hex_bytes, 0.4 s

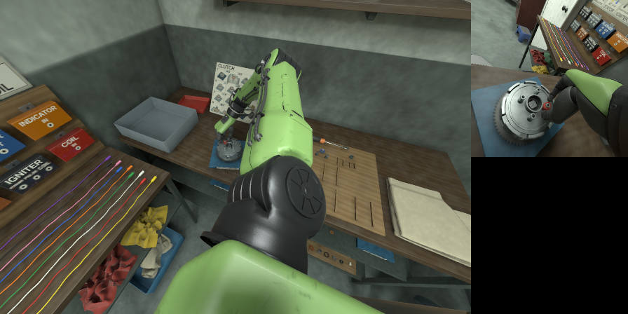R -52 576 554, 0 100 0, -86 0 -50, 12, tips 15 27 124, 15 67 125, 7 43 74, -10 40 66. Base. Head -66 52. Camera 666, 0 79 61, 100 0 0

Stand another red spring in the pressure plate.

7C57CD71D797860832DBB8017F1800801810801800800800800800800800800800800800
